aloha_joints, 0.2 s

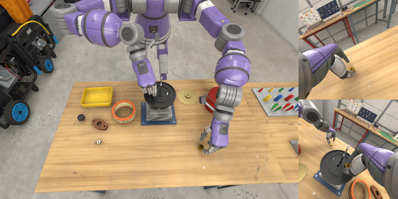R joints 129 37 -91 105 68 -65 68, 571 -27 180, -4 20 -98, 98 18 0, 7, tips 15 31 124, 15 63 125, 6 44 64, -10 42 57. L joints 114 27 -92 48 82 -43 29, 750 176 50, 0 -21 -98, -100 -1 0, 20, tips 15 -22 124, 15 -72 126, 6 -43 74, -10 -40 66. Torso joints 341. Base. Camera 939 -57 631, -59 2 -81, 3 100 1
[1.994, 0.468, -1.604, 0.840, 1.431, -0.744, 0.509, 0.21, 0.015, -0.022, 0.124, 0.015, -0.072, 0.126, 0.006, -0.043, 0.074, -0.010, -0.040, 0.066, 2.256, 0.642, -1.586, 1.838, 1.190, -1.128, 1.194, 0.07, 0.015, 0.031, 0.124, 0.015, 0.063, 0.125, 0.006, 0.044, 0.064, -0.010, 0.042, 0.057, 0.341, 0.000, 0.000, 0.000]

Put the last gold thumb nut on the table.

[1.994, 0.466, -1.604, 0.837, 1.433, -0.744, 0.506, 0.21, 0.015, -0.023, 0.124, 0.015, -0.071, 0.126, 0.006, -0.043, 0.074, -0.010, -0.040, 0.066, 2.218, 0.666, -1.549, 1.694, 1.510, -0.972, 0.560, 0.00, 0.016, 0.045, 0.120, 0.017, 0.049, 0.120, 0.006, 0.045, 0.063, -0.010, 0.042, 0.056, 0.341, 0.000, 0.000, -0.001]
